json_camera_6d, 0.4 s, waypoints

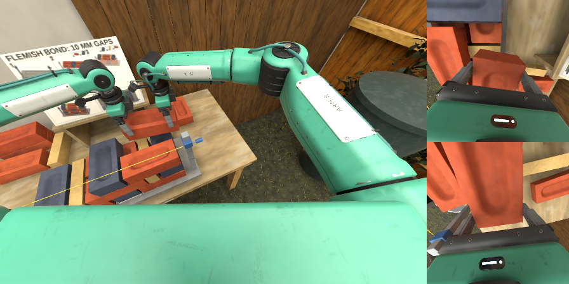R -190 -117 616, 0 56 83, -26 -80 54, 102. L -345 -81 594, -1 56 83, -26 -80 53, 102. Base. Head -1 56. Camera 736, 0 -56 -83
{"right": {"position": [-0.190, -0.117, 0.616], "rotation": [-0.965, 0.219, -0.148, -0.264, -0.801, 0.538], "gripper": 0.102}, "left": {"position": [-0.345, -0.081, 0.594], "rotation": [-0.965, 0.212, -0.155, -0.262, -0.803, 0.535], "gripper": 0.102}, "base": [0.000, 0.000, 0.000], "head": [-0.014, 0.976]}

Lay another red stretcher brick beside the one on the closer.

{"right": {"position": [-0.233, -0.101, 0.593], "rotation": [-0.904, 0.353, -0.241, -0.427, -0.751, 0.503], "gripper": 0.092}, "left": {"position": [-0.378, -0.046, 0.556], "rotation": [-0.905, 0.350, -0.243, -0.426, -0.759, 0.493], "gripper": 0.092}, "base": [0.000, 0.000, 0.000], "head": [-0.014, 0.975]}
